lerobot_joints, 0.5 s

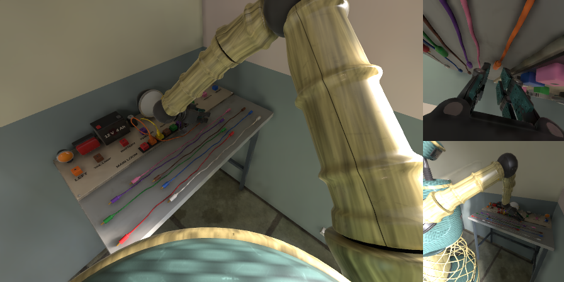R joints 121 -7 44 99 -102 -81 -38, 778 63 38, 62 -54 -57, 66 75 0, 24. Torso joints 569. Base. Camera 130 2 566, 68 2 -74, 3 -100 0
{"j1.pos": 121.1, "j2.pos": -6.7, "j3.pos": 43.6, "j4.pos": 99.1, "j5.pos": -101.6, "j6.pos": -80.6, "j7.pos": -37.9, "grip.pos": 22, "t1.pos": 568.5, "forward.pos": 0.0, "left.pos": 0.0, "turn_left.pos": 0.0}

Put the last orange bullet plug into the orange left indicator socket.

{"j1.pos": 120.3, "j2.pos": -7.1, "j3.pos": 43.2, "j4.pos": 98.8, "j5.pos": -101.9, "j6.pos": -80.4, "j7.pos": -37.2, "grip.pos": 13, "t1.pos": 568.0, "forward.pos": 0.0, "left.pos": 0.0, "turn_left.pos": 0.0}
